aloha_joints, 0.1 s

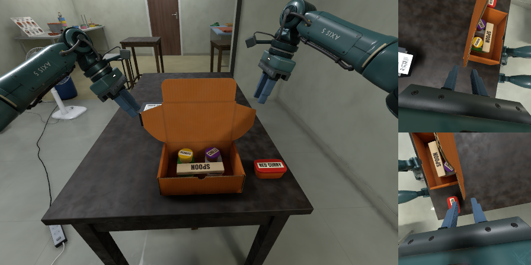R joints 104 27 -87 48 -74 100 -65, 603 -217 247, 0 24 -97, 100 -2 0, 30. L joints 88 28 -64 53 -79 96 -62, 604 167 212, 0 -50 -87, -100 0 0, 30. Torso joints 244. Base. Head -3 36. Camera 117 -5 469, 81 -4 -58, -6 -100 0
[1.541, 0.487, -1.112, 0.923, -1.385, 1.682, -1.085, 0.27, 1.812, 0.476, -1.512, 0.838, -1.298, 1.746, -1.126, 0.28, 0.244, 0.000, 0.000, 0.000, -0.055, 0.622]

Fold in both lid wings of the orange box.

[1.537, 0.489, -1.112, 0.928, -1.386, 1.677, -1.081, 0.27, 1.808, 0.479, -1.512, 0.847, -1.298, 1.742, -1.121, 0.28, 0.244, 0.000, 0.000, 0.000, -0.055, 0.622]
